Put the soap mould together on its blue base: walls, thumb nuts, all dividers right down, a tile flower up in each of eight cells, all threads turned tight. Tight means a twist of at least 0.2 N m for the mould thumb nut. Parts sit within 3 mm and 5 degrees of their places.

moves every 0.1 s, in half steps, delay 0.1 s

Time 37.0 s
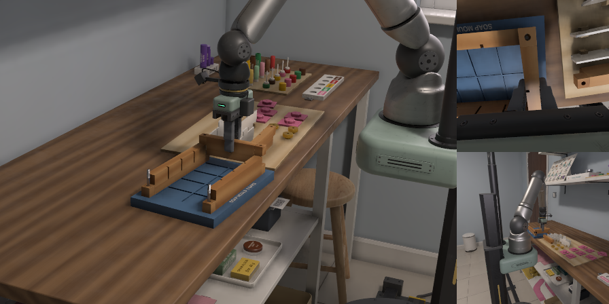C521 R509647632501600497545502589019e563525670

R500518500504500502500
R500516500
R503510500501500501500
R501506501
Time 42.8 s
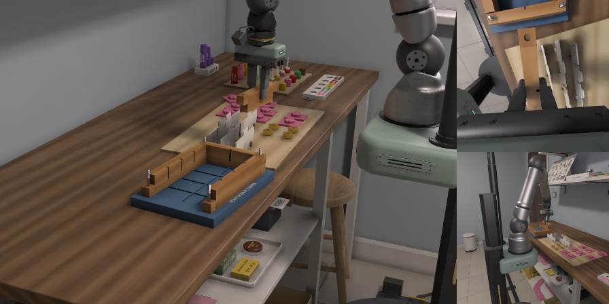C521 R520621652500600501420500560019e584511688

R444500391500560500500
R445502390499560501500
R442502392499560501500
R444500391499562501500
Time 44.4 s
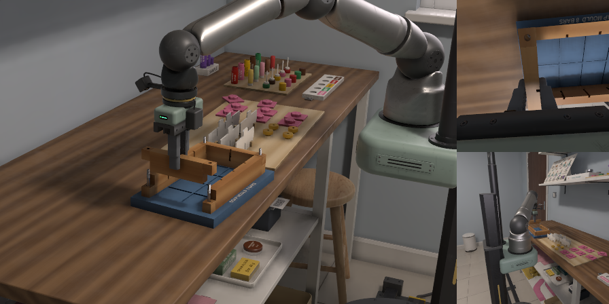C521 R482637579500600500545500589019e548559637

hold
hold
hold
R500504500503500500500
R500510500506500503500
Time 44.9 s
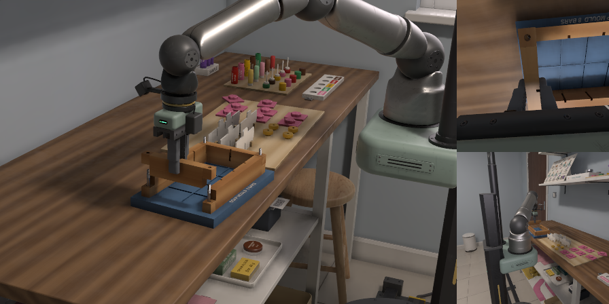C521 R482638579500600501545500589019e548559637

R501514499
R503512500
R500512503
R499510501
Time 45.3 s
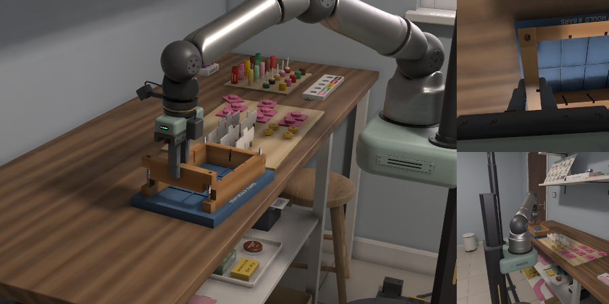C521 R482641579499600503545498589019e548560636

R499510499
R500512497
R501514499
R501514499
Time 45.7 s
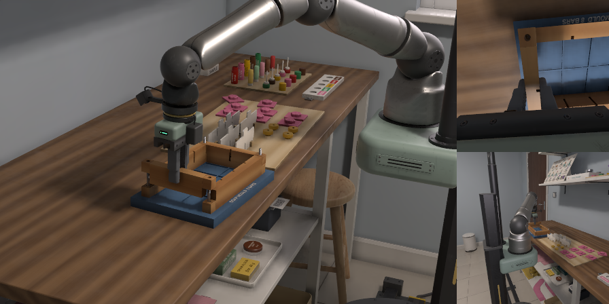C521 R482644579499600503545498589019e548561636

R500514500
R500516500
R499520499499500499500
R499520499496500498500
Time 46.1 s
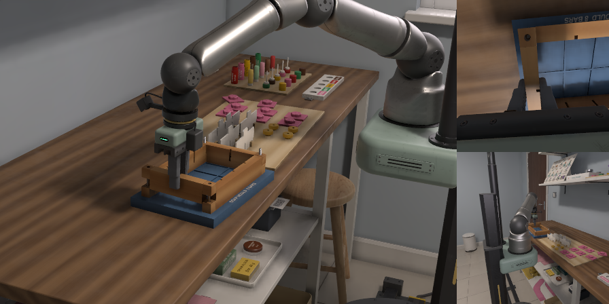C521 R482647579499600503545498589019e547563636

R499514499496500498500
R499510499
R501508499
R501506499
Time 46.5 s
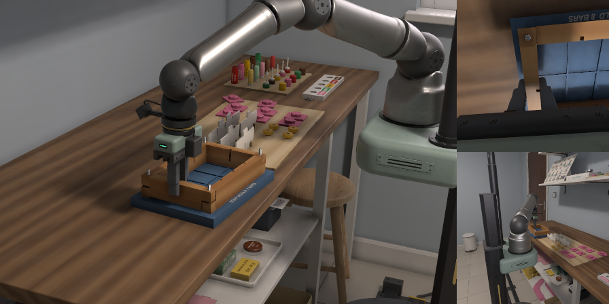C521 R482651579500600501545499589019e546564636

hold
R499502499
hold
hold
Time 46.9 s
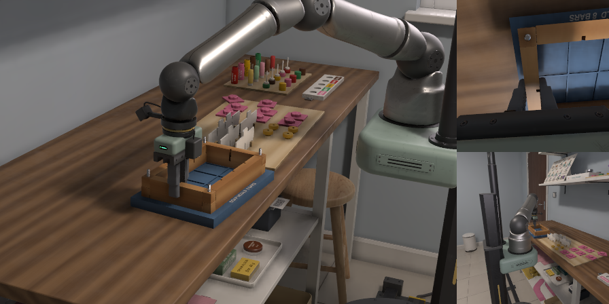C521 R482651579500600500545500589019e546564636

R499502499500500500513
hold
hold
hold
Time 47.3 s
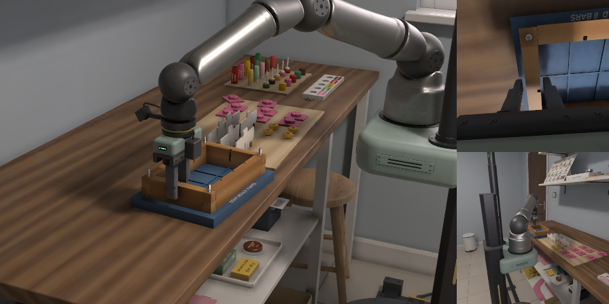C521 R482651579500600500545500589032e546565636

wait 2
R500474500e500490508
R501446501
R501416507
R507404516500494500500
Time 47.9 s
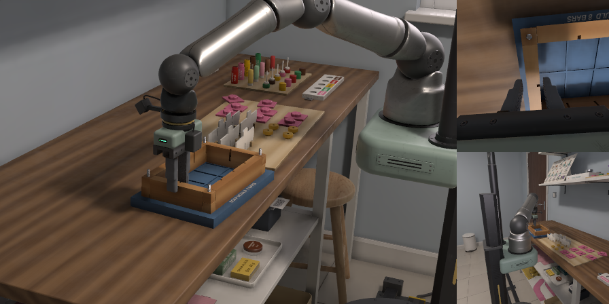C521 R482643580500600500545499589032e547559638

R520424550500480500500
R537458586500468500500
R544482604500464500500
R547494607500462500510
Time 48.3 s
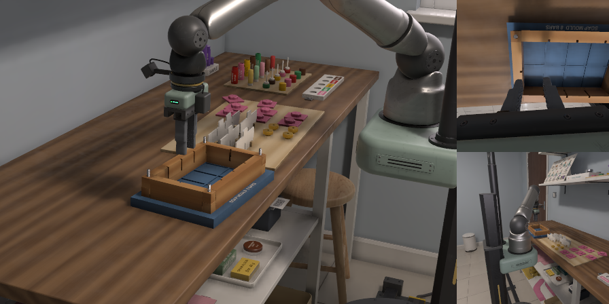C521 R488629593499600500529500596032e553540652

R545500609501460499500
R548500609500460497500
R548500609500460497500e533450579
R547500607501460499500e538456575
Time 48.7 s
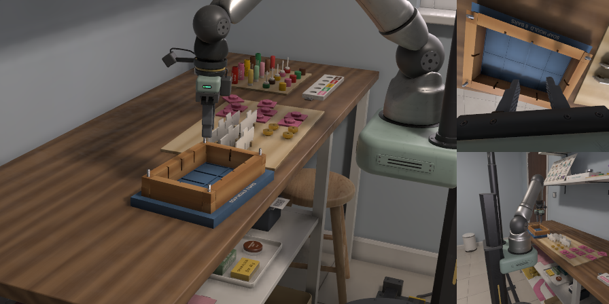C521 R498629617500600500498500600042e561526670

R545500609501462499500
R547500607501462499500
R547500607500460500500
R547500607500460500500
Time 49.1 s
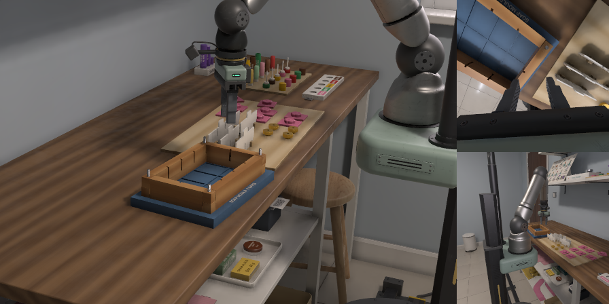C521 R509629641500600500468500595042e572517684

R545498609501460499500
R545498609500460497500
R545500609500460497500
R545502609501460499500
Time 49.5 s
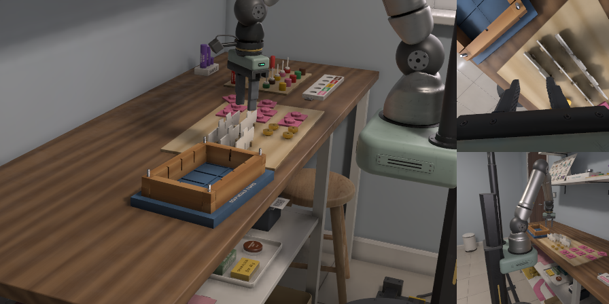C521 R519629666500600500441500581042e585511693

R545504606500460500500
R547510605500462500500
R541530596500466500500
R533550579501470499500
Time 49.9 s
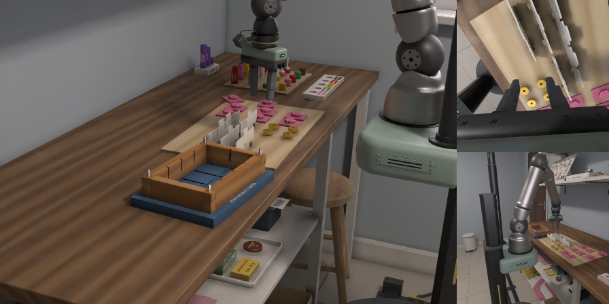C521 R529631689500600500420500560042e594509700

R519564549501482499500
R508566517
R503552503501498501500
R500534500
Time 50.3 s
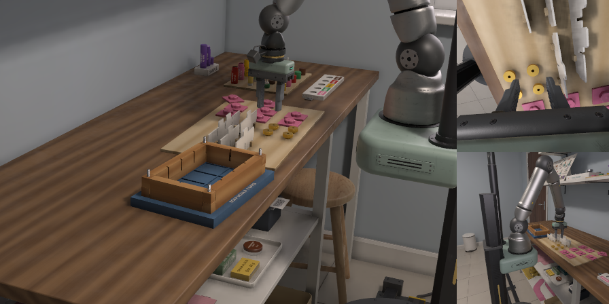C521 R533644698501600500414501551042e586514706

R500516500
hold
R500500500
hold
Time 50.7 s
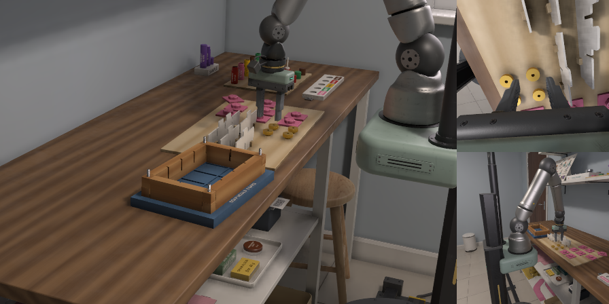C521 R533648698500600500414500550042e584514707

hold
hold
R500524500
R500548500
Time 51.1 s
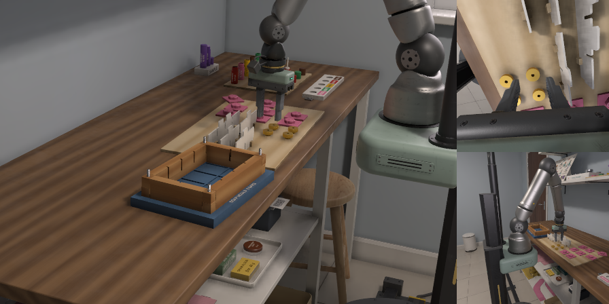C521 R533650698500600500414500550042e582515707

R500550500
R500536500
R500520500
R500508500
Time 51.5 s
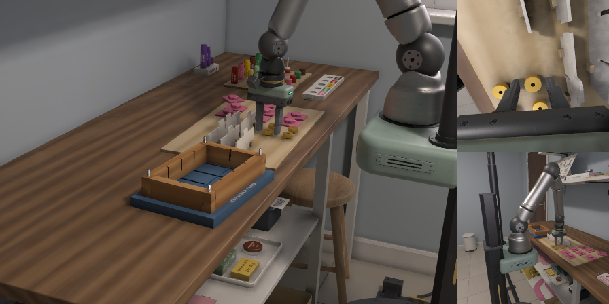C521 R533658698500600500414500550042e575520708

hold
hold
R500500500500500500460
R500500500500500500460
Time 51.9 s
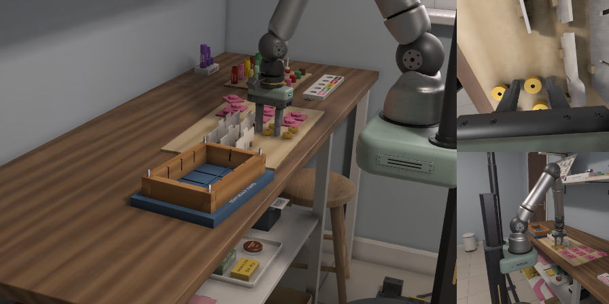C521 R533658698500600500414500550027e575520708

R500500500499500499473
hold
hold
hold
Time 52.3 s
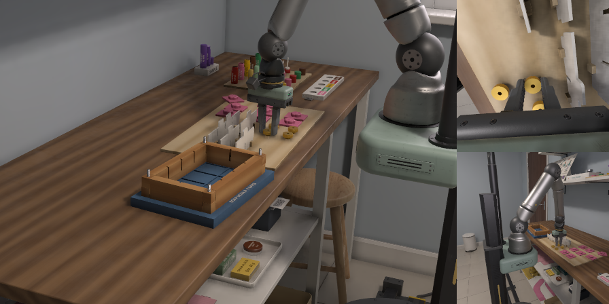C521 R533658698500600500414501550025e575520708

hold
R500474500
R500446500
R500416500
R497400494500496500500
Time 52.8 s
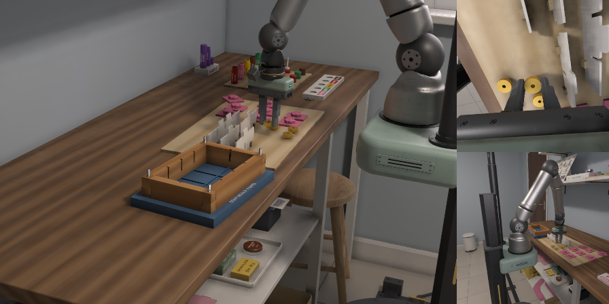C521 R533647698500600500414500550025e584514707

R490412463500476500500
R479438426500452500500
R472468400501438499500e488502490
R470490390500430500500e460514499
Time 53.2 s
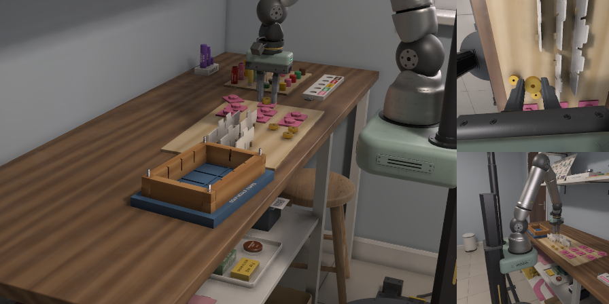C521 R529632684500600501402500521025e591510701

R468500387499428499500
R469502386499428499500
R469502386499428501500
R468500387499428501500
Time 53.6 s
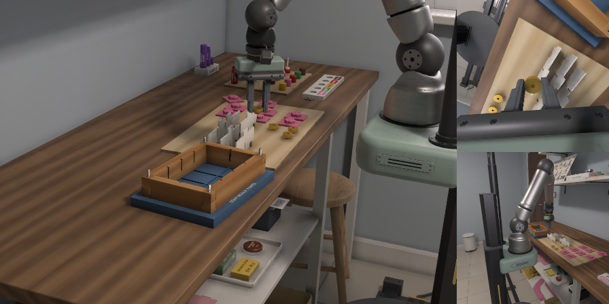C521 R522633659501600501406501465025e577516700

R469500386499428501500
R469502389500430500500
R469500389500430500500
R469500386497428500500
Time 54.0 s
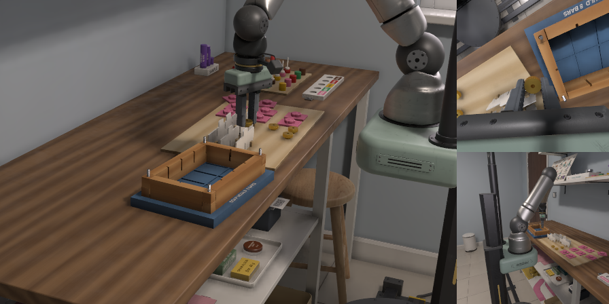C521 R515633633501600501439501421025e561526693

R470500387497428500500
R469500389499428501500
R469500386499428501500
R469502386500430500500
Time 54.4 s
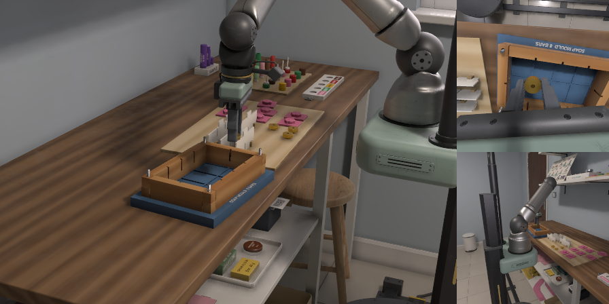C521 R508633608501600500491500400025e548539681

R470502387500428500500
R470500390499430501500
R472500400499436501500
R474502409499442501500
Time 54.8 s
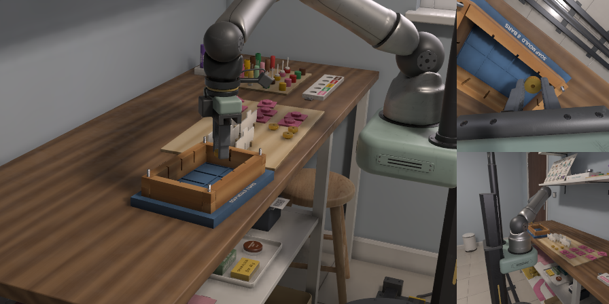C521 R501633584501600501543500410025e540554662

R479506426499452501500e492556433
R484512446499464501500
R491520470499480501500
R499524490
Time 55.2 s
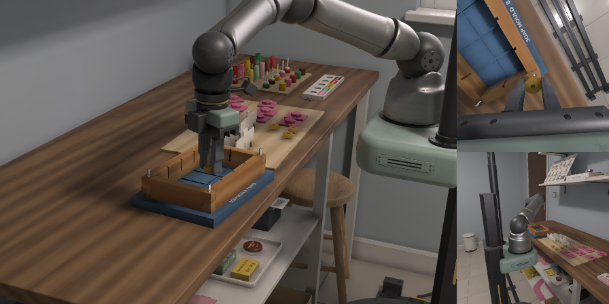C521 R498636571500600500566500425025e539564651

R499516501500500500500
hold
hold
hold
R500504500
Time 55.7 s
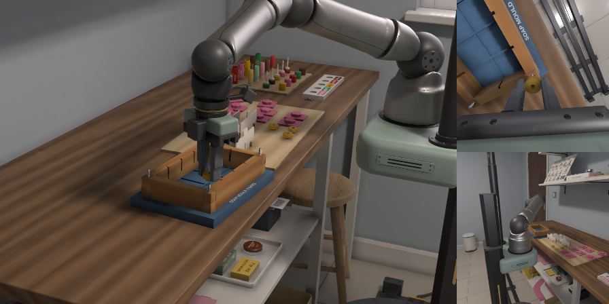C521 R498638571500600500566500425025e539565651

R500508500
R500510500
R500510500
R500510500
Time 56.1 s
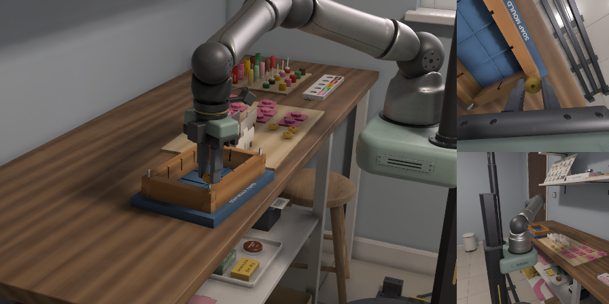C521 R498640571500600500566500425025e538566650

R501510501
R501510501
R500510500
R500510500
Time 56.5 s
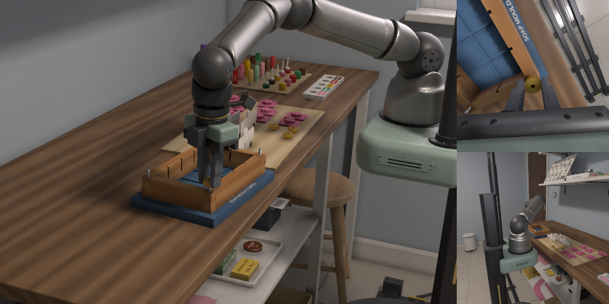C521 R498642572500600500566500425025e538567651

R501508499
hold
hold
R500502500500522500500
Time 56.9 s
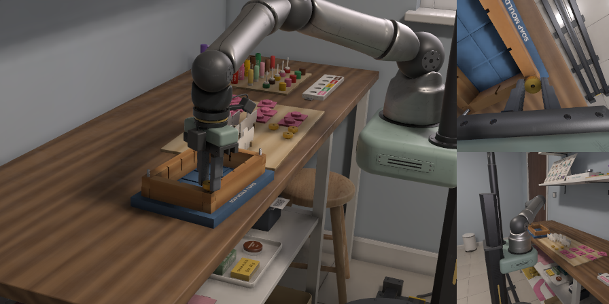C521 R498643571500600500566500425025e538567650

R500502500500548500500
R500502500500576500500
R500502500500598500500e506490494
R500502500500606500500
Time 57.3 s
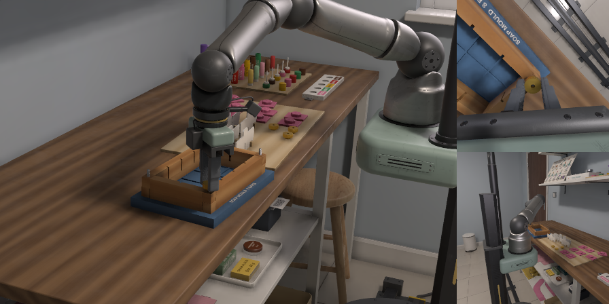C521 R498643571500600500527500404025e539565649

R500502500500608500500
R500502500501610501500
R500502500501610501500
R500502500501608499500
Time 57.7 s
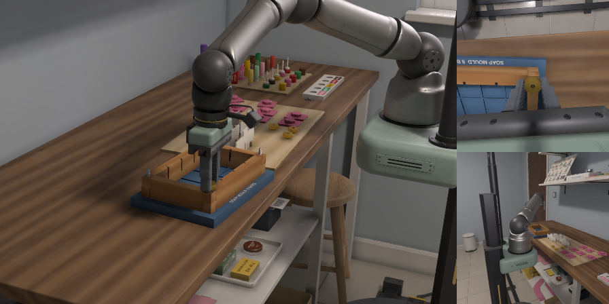C521 R498643571500600500438500422025e542561647

R500502500501608499504e509492489
R500502500500610500500
R500502500500610500500
R500502500500608500500
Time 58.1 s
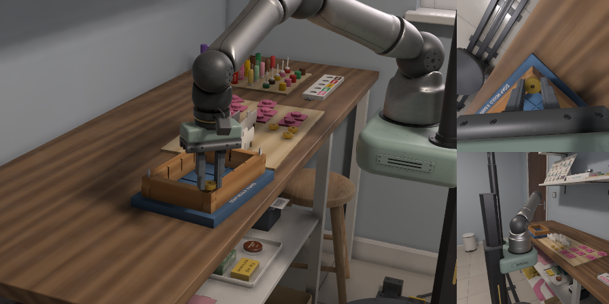C521 R498643571500600500401500484024e545558644

R500502500500608500500
R500502500501610499500
R500502500501610499500
R500502500500610500500
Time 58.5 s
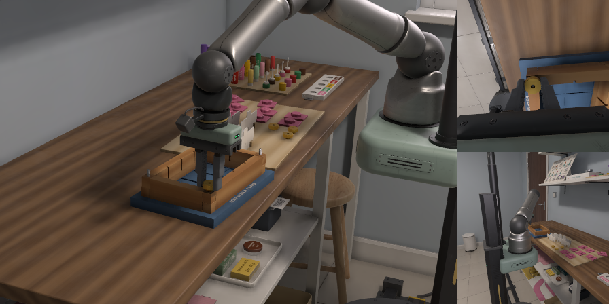C521 R498643571500600500422500563024e548555640

R500502500500608500500e513492488
R500502500500608500500
R500502500500610500500
R500502500500610500500
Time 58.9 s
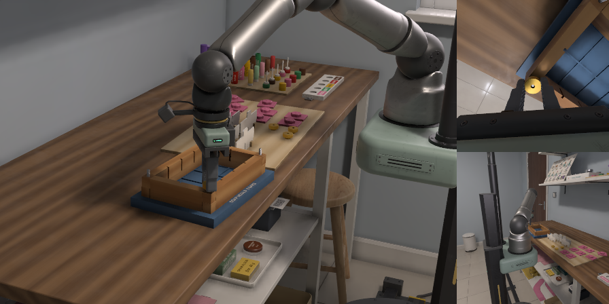C521 R498643571500600500495500600024e552553637

R500502500500608500500
R500502500501610499500
R500502500501610499500
R500502500500608500500
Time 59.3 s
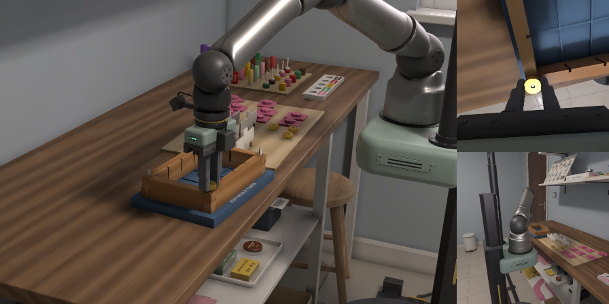C521 R498643571500600500572500570024e556551632

R500502500501608501500e513498485
R500502500503608500500
R500502500500606500500
R500502500500586500500
